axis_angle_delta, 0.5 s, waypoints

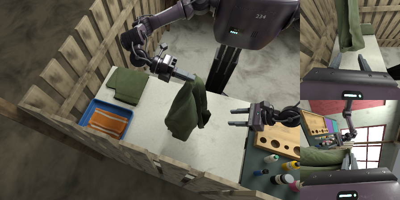R 495 -159 628, 4 98 -18, 1 18 98, 4. L 503 50 419, 5 -81 -59, -99 3 -12, 51. Base. Camera 885 -120 1211, -39 -24 -89, -35 93 -9

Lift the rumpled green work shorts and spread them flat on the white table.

right position: 0.0 0.0 0.1; rotation: 0.61 -0.79 0.07 0.2; gripper: 0.6
left position: -1.2 -6.8 -3.9; rotation: 0.09 -0.73 -0.67 28.5; gripper: 4.8
base: 0.0 0.0 0.0
